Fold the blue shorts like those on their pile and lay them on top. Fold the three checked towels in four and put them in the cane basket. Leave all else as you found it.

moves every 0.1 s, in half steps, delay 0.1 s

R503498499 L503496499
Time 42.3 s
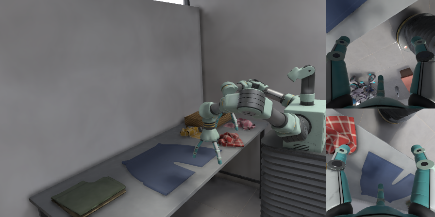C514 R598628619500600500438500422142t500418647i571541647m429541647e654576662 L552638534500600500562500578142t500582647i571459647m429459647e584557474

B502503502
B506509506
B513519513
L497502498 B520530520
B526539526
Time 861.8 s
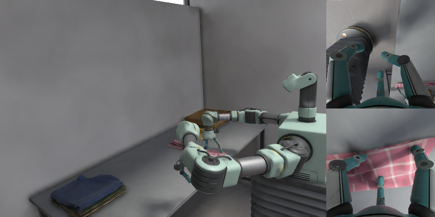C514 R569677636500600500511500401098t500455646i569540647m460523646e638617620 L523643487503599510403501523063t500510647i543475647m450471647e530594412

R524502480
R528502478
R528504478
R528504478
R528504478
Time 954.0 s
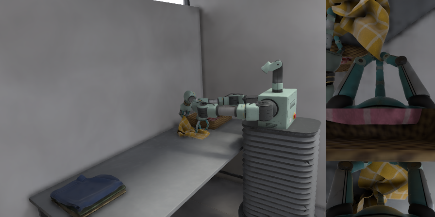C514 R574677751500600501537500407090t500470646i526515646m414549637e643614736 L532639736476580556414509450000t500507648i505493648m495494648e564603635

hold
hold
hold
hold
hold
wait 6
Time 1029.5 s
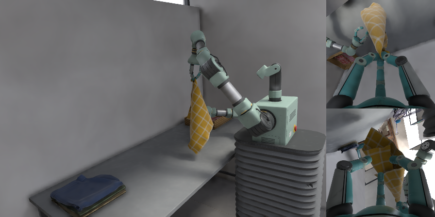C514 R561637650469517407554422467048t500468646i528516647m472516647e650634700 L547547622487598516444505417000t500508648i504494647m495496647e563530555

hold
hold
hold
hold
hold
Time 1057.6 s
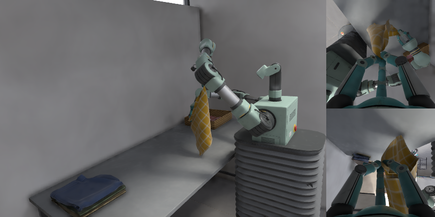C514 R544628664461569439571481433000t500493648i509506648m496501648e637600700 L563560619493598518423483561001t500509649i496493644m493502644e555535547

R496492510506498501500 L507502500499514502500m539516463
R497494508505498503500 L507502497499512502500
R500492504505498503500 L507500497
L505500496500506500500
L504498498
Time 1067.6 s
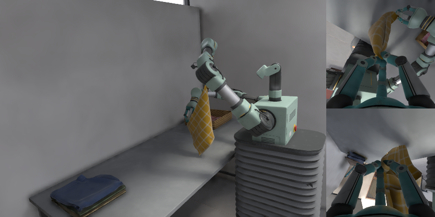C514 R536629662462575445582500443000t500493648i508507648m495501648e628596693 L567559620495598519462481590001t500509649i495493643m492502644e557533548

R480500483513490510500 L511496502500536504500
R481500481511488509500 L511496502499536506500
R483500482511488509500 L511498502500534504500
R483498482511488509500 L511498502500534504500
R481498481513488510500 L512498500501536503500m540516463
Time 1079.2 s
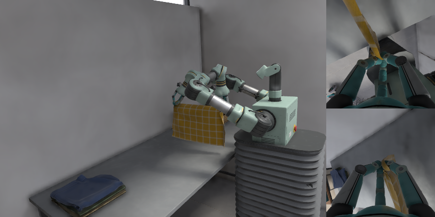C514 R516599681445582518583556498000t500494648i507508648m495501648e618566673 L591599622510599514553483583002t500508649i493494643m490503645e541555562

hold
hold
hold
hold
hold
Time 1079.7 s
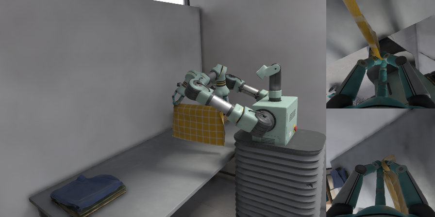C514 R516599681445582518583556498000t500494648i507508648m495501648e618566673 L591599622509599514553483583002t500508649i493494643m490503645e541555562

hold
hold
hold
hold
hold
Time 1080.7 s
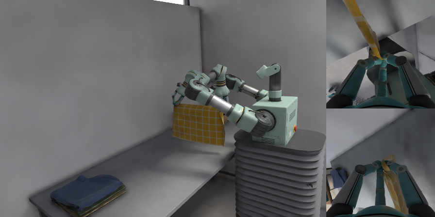C514 R516599681445582518583556498000t500494648i507508648m495501648e618566673 L591599622509599514553483583002t500508649i493494643m490503645e541555562

R507518504 L507516504
R507522504497500501500 L508520505496502502500
R507524504 L508524505
R507528504 L508528503495502504500
R508532505497502501500 L508530503496502502500
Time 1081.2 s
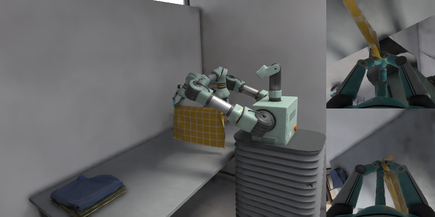C514 R517604682445582517583556497000t500494648i507508648m495501648e619568676 L592604623508599512554485583002t500508649i493494643m490503645e541557565

R507534504 L506530501495502504500
R505534503496502502500 L505532503495504504500
R503536502 L503532502495504504500
R503534502496502502500 L504532500495504504500
R503532499 L500528496495502504500
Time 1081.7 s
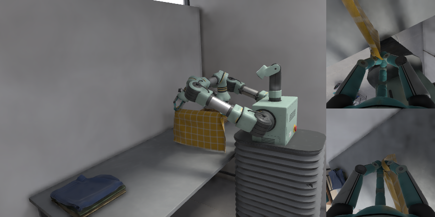C514 R518611683445582516582557495000t500494648i507508648m495501648e620572680 L592610624506599509556490582002t500508649i493494643m490503645e541559569

R500530496496500502500 L496524488494502506500
R494526487496500502500 L486522477494500506500
R486522477 L480518468493500503500
R478520467496500502500 L476518464493500503500
R472518461498498503500 L474518462493500503500
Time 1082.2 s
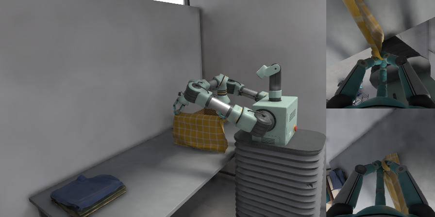C514 R516617681444582514582557493000t500494648i507508648m495501648e619576680 L589615620503600504557495582002t500508649i493494643m490503645e540561567

R472518461497498505500 L474516462495500504500
R473516464 L476516466495500504500
R477516465497500505500 L478514467495500504500
R477516465 L478516467495500504500
R476516466497498505500 L476514466495500504500
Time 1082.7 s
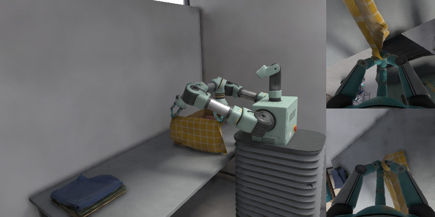C514 R510621673442580512580559493000t500494648i507508648m495501648e614579676 L584619613500600501557499582002t500508649i493494643m490503645e537562561

R476516466 L476514466495500504500
R475516468498498503500 L478514467495500504500
R476516466498498503500 L480516468495502504500
R478516467497500505500 L480518468495502504500
R480518468495500504500 L481520469
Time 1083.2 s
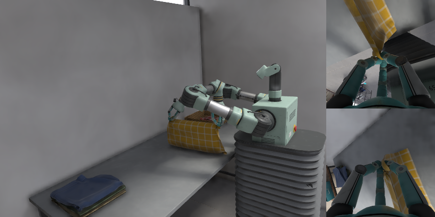C514 R505625666440579510579561493000t500494648i507508648m495501648e610582672 L578623607498600498557503582002t500508649i493494643m490503645e534564555

R481520469495500504500 L480522471496500502500
R480522471 L480522471496500502500
R480524471498498503500 L479524473495500504500
R480526471498498503500 L482524472495500504500
R482528472497498505500 L484526473495500504500
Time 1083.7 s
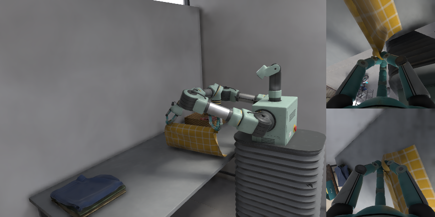C514 R500630661438578507578562492000t500494648i507508648m495501648e606586668 L574628601496600496557506582002t500508649i493494643m490503645e532567550

R482528472495498504500 L484526473495500504500
R483528475 L483528475
R484528473495498504500 L483528475496500502500
R484528473 L484528476496500502500
R484528476497500505500 L484528476495500504500
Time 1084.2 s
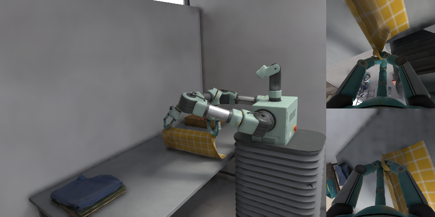C514 R496636655437577504577563491000t500494648i507508648m495501648e603592664 L569634596494600493557509582002t500508649i493494643m490503645e530570545

R484530476497500505500 L486528477495500504500
R486530477497500505500 L484530476495500504500
R486530477495498504500 L486528477495500504500
R486528477 L488528478495500504500
R488526481496498502500 L490524482495500504500
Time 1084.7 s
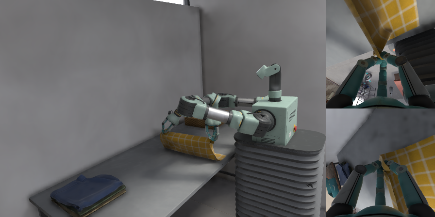C514 R492642650435576502575565489000t500494648i507508648m495501648e600597660 L566640591492599490556513582002t500508649i493494643m490503645e529573542

R490524482 L492524483
R492522486498500503500 L492520486496500502500
R494518487498500503500 L494518487496500502500
R496516488 L495516490
R497514489 L496514491
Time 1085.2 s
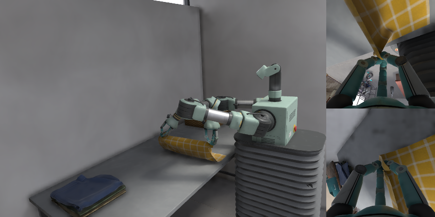C514 R489647647434575500575566489000t500494648i507508648m495501648e599601656 L563645588490599487556516581002t500508649i493494642m490503645e528576541

R500510493499500502500 L498512492499500502500
R500506496 L497508493
L500504496499500502500
hold
hold
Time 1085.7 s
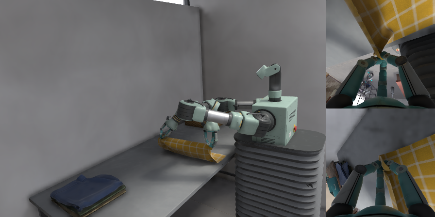C514 R488649646434575500574566489000t500494648i507508648m495501648e598602654 L563647587489599487556517581002t500508649i493494642m490503645e527577540

hold
R506500501 L505498503
R507500504 L507498507
R511504509499498502500 L510502514499500502500
R512504515 L513504517
R514508518 L517506522496500502500
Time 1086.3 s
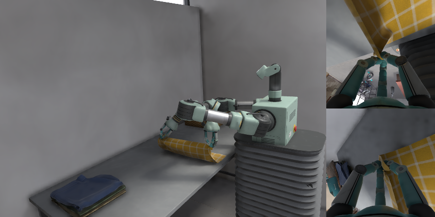C514 R489650647433574499574566489000t500494648i507508648m495501648e599603656 L563648588489598487556517581002t500508649i493494642m490503645e528577543

R517508522 L520508524
R518512523 L522512528
R520512529500498500500 L523514531499498502500
R520514529 L524516534498498503500
R520516529498498499500 L524516534
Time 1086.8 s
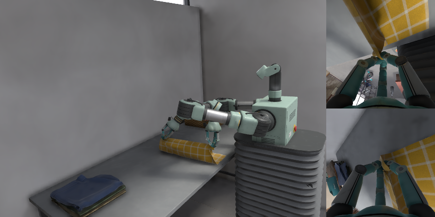C514 R491653652433575498574566489000t500494648i507508648m495501648e601605662 L567650594488598485555519581003t500508649i493494642m490503645e528578552

R520516529 L525516535496500502500
R521518527 L524516534
R520518529 L524518534496500502500
R521518527500498500500 L525520532
R520516529 L525520532498498503500
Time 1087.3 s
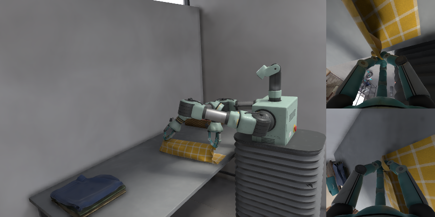C514 R495657657434575497575566489000t500494648i507508648m495501648e604607667 L571654601486598482554522581003t500508649i493494642m490503645e531581564

R520516529498498499500 L525520532498498503500
R519518526 L524520534495498504500
R519520526497498501500 L523522531495498504500
R519520526 L523522531495500504500
R521520527497498501500 L523522531495500504500
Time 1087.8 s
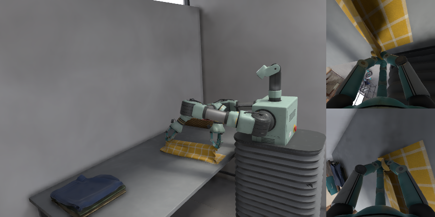C514 R498661663434575495575565490000t500494648i507508648m495501648e607610671 L575659607484597480553526581003t500508649i493494642m490503645e534584575

R519520526 L523522531495500504500
R519520526 L523524531494498506500
R517522525500498500500 L522526528
R518522523499498502500 L522526528496498507500
R517522522497498501500 L522528525494500506500
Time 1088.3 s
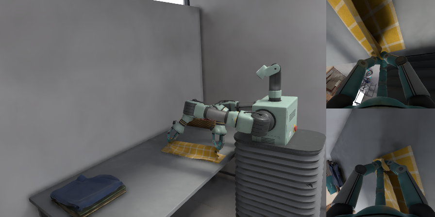C514 R501666668434575494575565490000t500494648i507508648m495501648e610613675 L579664614481595476551530581003t500508649i493494642m490503645e539587585

R518522523 L522528525494500506500
R516522520496498502500 L518528523494500506500
R515520517 L518526521495500504500
R513516513 L515522517495500504500
R511514512499500502500 L513520513495500504500
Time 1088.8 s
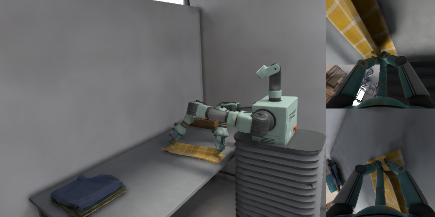C514 R504671673434574491575565489000t500494648i507508648m495501648e613617678 L582670618478593472550535579003t500508649i493494642m490503645e545591593

R509510508 L509514508
R508508505 L508510505
hold
L504502500
hold
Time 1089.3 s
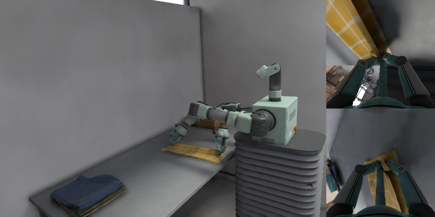C514 R505673674433574491575566489000t500494648i507508648m495501648e614619679 L584673620477593471549537579003t500508649i493494642m490503645e547593596

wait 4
R499494497 L500494496
R499488494 L497488493
R498482492 L495482490501500498500
R496476488 L494476487
R494472487503500499500 L492470483502500497500
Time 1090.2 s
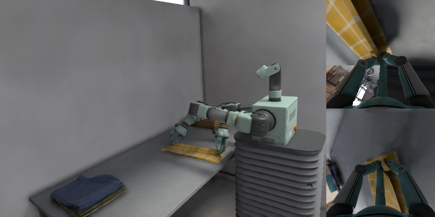C514 R504672674433574491575566489000t500494648i507508648m495501648e614618679 L583671619477593471549537579003t500508649i493494642m490503645e546591595

R492468483 L488466481504500498500
R490466482 L486462477505500496500
R488464478503502499500 L483462475505500496500
R486462477503502499500 L484460473506500494500
R487462475504502498500 L482462472506500494500
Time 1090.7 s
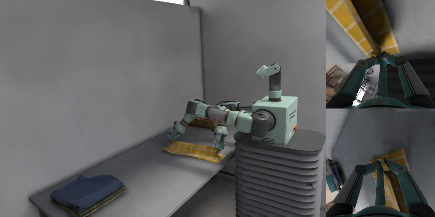C514 R502666671434575492575565490000t500494648i507508648m495501648e611613676 L580665616479594474550533580003t500508649i493494642m490503645e541586587

R488464474 L483462471505500496500
R487462475503502499500 L480462471505500496500
R487464475 L481460469505500496500
R485462474503502502500 L481460469505500496500
R485462472 L480460468
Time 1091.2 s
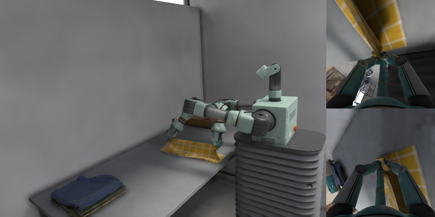C514 R499659666435575494576565490000t500494648i507508648m495501648e608608672 L576657610483596478551528581003t500508649i493494642m490503645e536581577

R485462472503502502500 L481462467504500498500
R486464470 L481462467504500498500
R486464470502502501500 L479466466505500496500
R484470469502502501500 L479470466505500496500
R484476469501502503500 L477476465505500496500
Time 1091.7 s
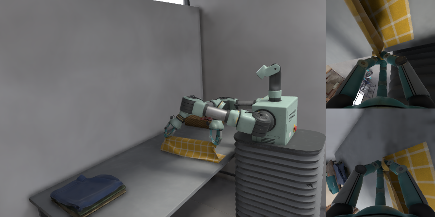C514 R495652660434575496575566490000t500494648i507508648m495501648e604604667 L572650604485597481552524582003t500508649i493494642m490503645e532577565

R482482468502502504500 L478482463
R485488467 L478490463502500497500
R483494466 L478494463
R485500467501502503500 L479500466502500497500
R486502473501502503500 L481502469
